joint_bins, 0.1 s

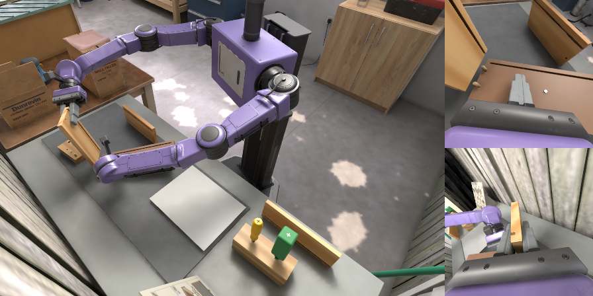R joints 89 23 85 44 146 62 -86, 725 -50 1007, 27 90 -33, 92 -35 -19, 19. L joints 73 11 95 35 105 90 -121, 614 13 823, -20 -75 -63, -96 27 0, 0. Torso joints 697. Base. Camera 614 773 1624, -35 -58 -74, -87 48 4

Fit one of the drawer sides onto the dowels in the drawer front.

125 129 134 131 122 127 130 1 128 128 128 129 128 128 129 0 127 128 128 128
